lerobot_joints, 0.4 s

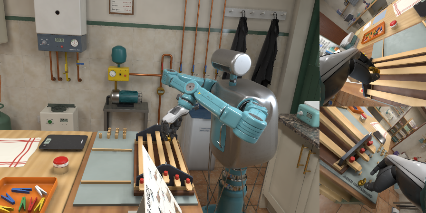R joints 111 21 -96 137 62 -100 119, 394 -55 944, 0 0 -100, 100 -9 0, 18, tips 15 24 125, 15 70 126, 6 43 74. L joints 115 61 -82 122 68 -102 83, 499 303 1050, 0 0 -100, -87 -49 0, 6, tips 15 -33 124, 16 -63 125, 7 -45 63. Torso joints 232. Base. Camera 739 1298 1516, -18 -93 -31, -98 17 6
{"right_j1.pos": 111.1, "right_j2.pos": 21.4, "right_j3.pos": -96.0, "right_j4.pos": 136.8, "right_j5.pos": 62.3, "right_j6.pos": -100.3, "right_j7.pos": 119.0, "right_grip.pos": 18, "right_thumb_x.pos": 14.9, "right_thumb_y.pos": 23.9, "right_thumb_z.pos": 124.7, "right_index_x.pos": 14.9, "right_index_y.pos": 69.7, "right_index_z.pos": 125.9, "right_middle_x.pos": 6.5, "right_middle_y.pos": 43.2, "right_middle_z.pos": 74.1, "left_j1.pos": 114.5, "left_j2.pos": 61.4, "left_j3.pos": -81.6, "left_j4.pos": 121.8, "left_j5.pos": 68.4, "left_j6.pos": -101.9, "left_j7.pos": 83.4, "left_grip.pos": 6, "left_thumb_x.pos": 15.5, "left_thumb_y.pos": -33.0, "left_thumb_z.pos": 123.8, "left_index_x.pos": 15.8, "left_index_y.pos": -63.4, "left_index_z.pos": 125.1, "left_middle_x.pos": 6.9, "left_middle_y.pos": -44.9, "left_middle_z.pos": 62.7, "t1.pos": 231.7, "forward.pos": 0.0, "left.pos": 0.0, "turn_left.pos": 0.0}

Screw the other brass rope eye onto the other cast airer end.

{"right_j1.pos": 105.7, "right_j2.pos": 20.6, "right_j3.pos": -102.2, "right_j4.pos": 136.5, "right_j5.pos": 53.4, "right_j6.pos": -99.3, "right_j7.pos": 121.3, "right_grip.pos": 18, "right_thumb_x.pos": 15.0, "right_thumb_y.pos": 23.8, "right_thumb_z.pos": 124.7, "right_index_x.pos": 14.7, "right_index_y.pos": 69.9, "right_index_z.pos": 125.9, "right_middle_x.pos": 6.5, "right_middle_y.pos": 43.2, "right_middle_z.pos": 74.2, "left_j1.pos": 114.6, "left_j2.pos": 61.4, "left_j3.pos": -81.6, "left_j4.pos": 121.8, "left_j5.pos": 68.4, "left_j6.pos": -101.9, "left_j7.pos": 83.4, "left_grip.pos": 0, "left_thumb_x.pos": 16.3, "left_thumb_y.pos": -43.1, "left_thumb_z.pos": 120.8, "left_index_x.pos": 17.3, "left_index_y.pos": -52.3, "left_index_z.pos": 122.0, "left_middle_x.pos": 6.9, "left_middle_y.pos": -44.5, "left_middle_z.pos": 63.1, "t1.pos": 231.7, "forward.pos": 0.1, "left.pos": 0.0, "turn_left.pos": 0.0}
